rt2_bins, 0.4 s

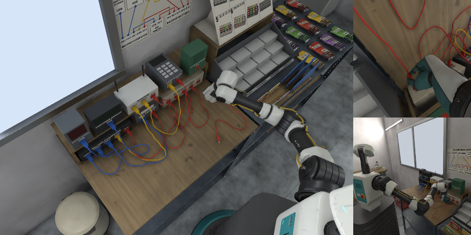R 437 -610 893, 22 -74 -63, 24 67 -70, 0, tips 16 36 124, 16 58 126, 7 45 63, -10 43 56, -22 42 50. Base. Camera 374 211 1967, 14 -49 -86, -93 -36 5

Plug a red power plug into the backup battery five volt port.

0 154 113 112 159 86 130 254 128 128 128 128 128 128 128 128 128 128 128 128 128 128 128 128 128 128
